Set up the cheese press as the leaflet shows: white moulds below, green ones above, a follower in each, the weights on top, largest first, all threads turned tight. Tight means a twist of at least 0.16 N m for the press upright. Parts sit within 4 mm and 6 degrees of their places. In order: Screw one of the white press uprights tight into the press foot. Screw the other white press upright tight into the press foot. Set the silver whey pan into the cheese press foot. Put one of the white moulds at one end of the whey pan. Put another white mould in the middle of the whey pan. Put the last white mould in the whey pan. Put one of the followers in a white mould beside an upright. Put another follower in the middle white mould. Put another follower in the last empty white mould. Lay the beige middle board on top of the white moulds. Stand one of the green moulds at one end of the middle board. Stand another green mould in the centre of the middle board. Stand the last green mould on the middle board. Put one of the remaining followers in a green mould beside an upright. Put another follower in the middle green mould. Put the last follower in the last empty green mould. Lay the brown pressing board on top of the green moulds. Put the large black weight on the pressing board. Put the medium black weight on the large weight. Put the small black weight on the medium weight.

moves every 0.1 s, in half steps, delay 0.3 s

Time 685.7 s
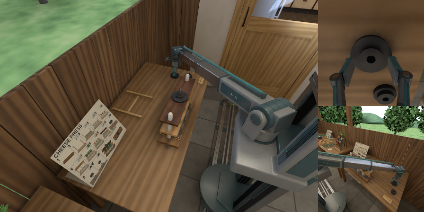C547 R530747591500600500533500594062e540685569

R501500498500500500460
R501500498500500500460
R500500500500500500460
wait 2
R500500500500500500460
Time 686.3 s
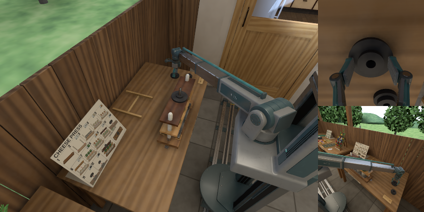C547 R530749591500600500533500594062e540688569

R500500500500500500460
R500500500500500500490
R500500500500500500490
R500500500500500500490
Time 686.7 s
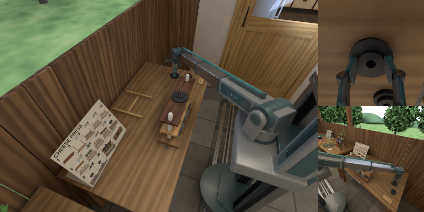C547 R530749591500600500533500594048e540688569

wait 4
R501486496
R499470489
R497442466
R496420441
R494402421
R495398411
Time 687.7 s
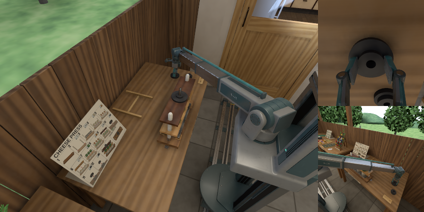C547 R530748591500600500533500594048e540686568

R493398407
R493402404
R494404405
R494404405
